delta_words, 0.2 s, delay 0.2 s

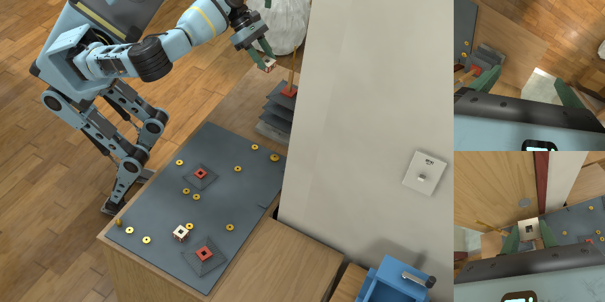R 141 1041 1269, 57 69 -46, -63 0 -78, 39. L 172 1013 1580, 0 100 0, 29 0 96, 110. Base. Camera 2143, 2 75 66, 100 -2 0

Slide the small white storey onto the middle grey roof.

R right 46 up 41 away 69 ccw 4 close 9 L right 0
